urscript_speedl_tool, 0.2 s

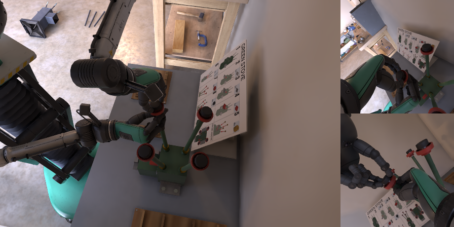R -13 540 308, 76 2 65, 64 -17 -75, 0, tips 17 46 122, 26 53 127, 5 42 119, -10 43 56, -22 42 51. L -33 483 304, 13 98 -11, -47 -4 -88, 25, tips 15 -27 124, 24 -68 125, 6 -66 126, -10 -40 66, -21 -39 59. Base. Camera 883, 2 87 49, 100 -2 0

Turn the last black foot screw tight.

speedl(in_tool([0.025, 0.004, 0.001, 0.01, -0.01, -0.01]), a=5) # right
rq_move(255) # right
set_thumb([0.000, 0.000, 0.000]) # right
set_index([0.000, 0.000, 0.000]) # right
set_middle([0.000, 0.000, 0.000]) # right
set_ring([0.000, 0.000, 0.000]) # right
set_little([0.000, 0.000, 0.000]) # right
speedl(in_tool([0.000, 0.015, 0.001, -0.02, 0.00, 0.06]), a=5) # left
rq_move(234) # left
set_thumb([0.010, -0.049, -0.024]) # left
set_index([-0.001, 0.007, -0.011]) # left
set_middle([-0.002, 0.010, -0.018]) # left
set_ring([0.000, -0.003, -0.005]) # left
set_little([-0.001, -0.005, -0.008]) # left
set_base([0.000, 0.000, 0.00])
